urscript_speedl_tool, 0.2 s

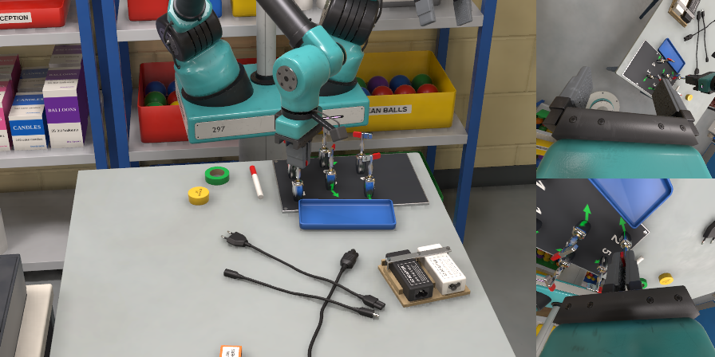R 57 909 1517, 0 100 0, -55 0 -84, 6. L 367 709 1750, 15 81 -57, -83 -21 -51, 94. Camera 1006, 0 53 85, 100 0 0

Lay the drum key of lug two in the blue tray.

speedl(in_tool([0.000, 0.000, 0.000, 0.00, 0.00, 0.07]), a=5) # right
rq_move(255) # right
speedl(in_tool([0.000, 0.000, 0.000, 0.00, 0.00, 0.00]), a=5) # left
rq_move(0) # left
